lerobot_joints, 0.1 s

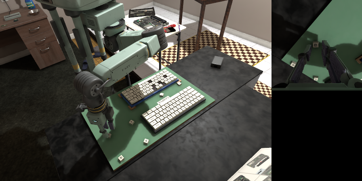R joints 7 111 90 86 69 92 61, 571 -434 54, 0 1 -100, -45 89 1, 28. Torso joints 590. Base. Camera 949 -620 635, -51 51 -69, 77 63 -10
{"j1.pos": 6.8, "j2.pos": 110.7, "j3.pos": 89.6, "j4.pos": 85.6, "j5.pos": 69.2, "j6.pos": 92.4, "j7.pos": 60.6, "grip.pos": 23, "t1.pos": 589.7, "forward.pos": 0.0, "left.pos": 0.0, "turn_left.pos": 0.0}

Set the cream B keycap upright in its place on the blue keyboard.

{"j1.pos": 6.8, "j2.pos": 109.6, "j3.pos": 90.5, "j4.pos": 86.5, "j5.pos": 70.5, "j6.pos": 90.6, "j7.pos": 59.5, "grip.pos": 23, "t1.pos": 589.8, "forward.pos": 0.2, "left.pos": 0.0, "turn_left.pos": 0.0}
